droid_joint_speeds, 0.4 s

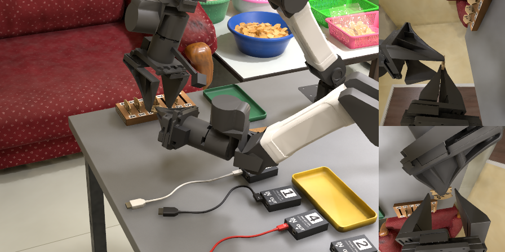R joints 7 35 58 70 96 74, 534 -219 128, 30 -7 -95, 89 39 25, 56. L joints 42 58 76 -47 80 75, 534 -215 115, 62 -78 5, 24 13 -96, 3. Camera 890 871 797, -31 -79 -53, -94 35 2

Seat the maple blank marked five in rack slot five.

[-0.14, -0.13, 0.12, 0.05, -0.52, -0.04, 0.09, 0.00, -0.01, 0.13, -0.32, -0.21, 0.05, 1.00]
